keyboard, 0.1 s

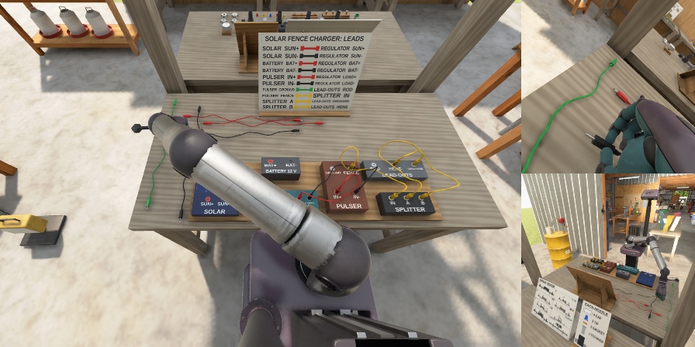R -351 755 583, 0 100 0, -11 0 99, 0, tips 18 35 106, 19 55 109, 7 43 66, -9 40 59, -21 41 54. Base. Head 0 62. Camera 1642, 0 88 47, 100 0 0

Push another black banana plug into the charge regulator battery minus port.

-
